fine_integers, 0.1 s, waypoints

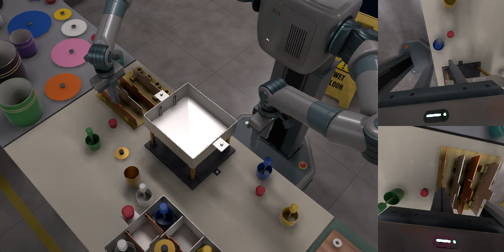R 607 -425 888, -7 0 -100, -100 0 7, 2. L 405 146 993, 0 0 -100, 100 -1 0, 50. Base. Camera 1089 481 2111, -40 -40 -82, -71 70 1
60688,-42547,88751,21829,-21889,-796,172,40535,14589,99298,22228,22115,12,4979,0,0,0

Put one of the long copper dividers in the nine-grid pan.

60663,-42574,88530,21845,-21824,-762,2,40322,19577,95595,22177,22076,204,4979,73,2,11
